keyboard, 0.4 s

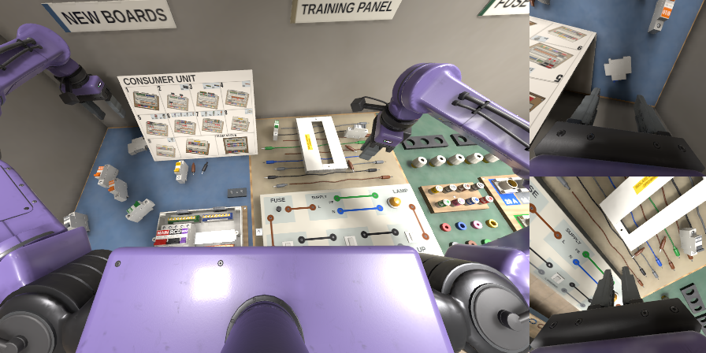R 296 430 290, 1 100 0, 36 0 93, 18. L -536 457 468, 0 100 0, -99 0 -11, 61. Base. Head 0 64. Camera 620, 0 90 44, 100 0 0

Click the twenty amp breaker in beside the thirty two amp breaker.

L> a2 f69 w3 q8
